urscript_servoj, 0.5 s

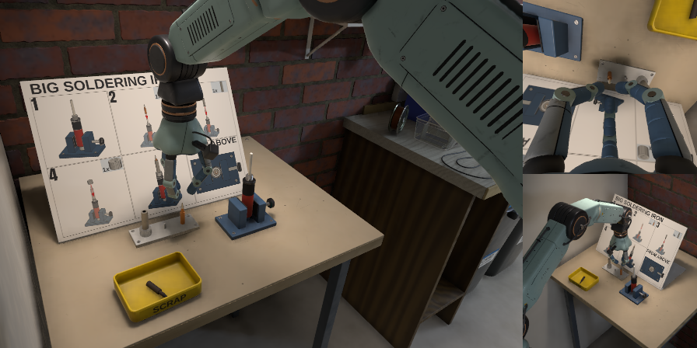R joints -17 48 67 -3 58 -61, 585 188 92, -1 -1 -100, 17 98 -1, 20, tips 0 -18 146, 16 9 147, -16 9 147. Torso joints 271. Base. Camera -31 351 491, 76 -42 -49, -43 -90 9
servoj([-0.3040, 0.8362, 1.1638, -0.0528, 1.0158, -1.0676])
rq_move(219)
set_thumb([0.000, -0.018, 0.146])
set_index([0.016, 0.009, 0.147])
set_middle([-0.016, 0.009, 0.147])
set_torso([0.271])
set_base([0.000, 0.000, 0.0000])

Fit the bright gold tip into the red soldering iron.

servoj([-0.3009, 0.8900, 1.1631, -0.0543, 0.9616, -1.0677])
rq_move(216)
set_thumb([0.000, -0.019, 0.146])
set_base([0.000, 0.000, 0.0001])
